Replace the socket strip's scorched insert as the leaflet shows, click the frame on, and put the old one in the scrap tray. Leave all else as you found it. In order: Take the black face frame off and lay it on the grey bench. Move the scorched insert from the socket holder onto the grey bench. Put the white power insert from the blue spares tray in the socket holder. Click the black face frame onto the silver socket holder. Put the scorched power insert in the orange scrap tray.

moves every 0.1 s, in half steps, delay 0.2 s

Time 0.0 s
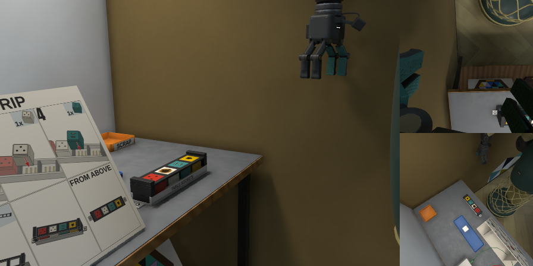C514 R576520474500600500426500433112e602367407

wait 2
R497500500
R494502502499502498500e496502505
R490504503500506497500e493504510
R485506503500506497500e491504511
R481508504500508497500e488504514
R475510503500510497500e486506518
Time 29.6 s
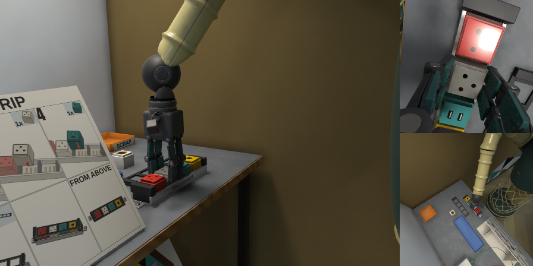C514 R477572450501600500413501550044e549419458

hold
hold
hold
R500500500500500500522
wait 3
R499490498
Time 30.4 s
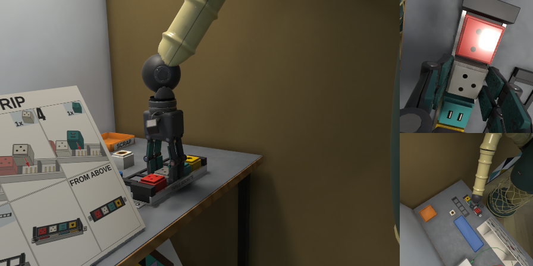C514 R477572450501600500413501550066e549419458

R499468498
R497452510500502500515
R490452537
R481464563e529504543
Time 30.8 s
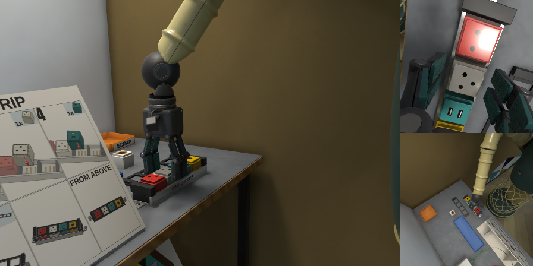C514 R477567450501600500413500550066e552415458

R472484584e521526554
R469500594e512538551
R469504594e507542547
R471514587e500544542
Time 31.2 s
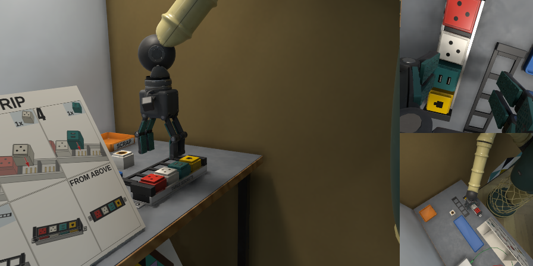C514 R472561465501600500414501551081e556420468

R479542567e488552531
R485562545e479554522
R491566519e477546512
R497556502
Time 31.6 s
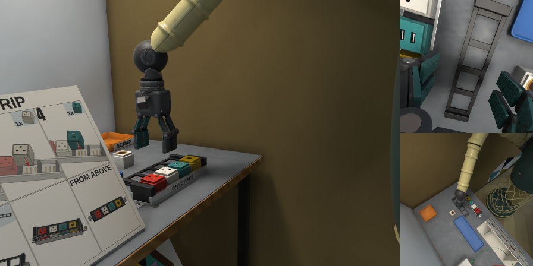C514 R467567482501600499414501551081e554431476

R502542496
R500526497
hold
hold
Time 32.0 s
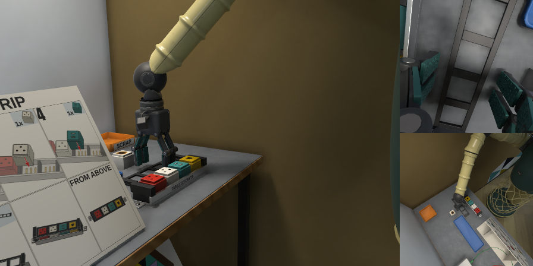C514 R466578483501600500414501551081e551437476

R500498500
R500500500
R500500500500500500460
R500500500500500500460
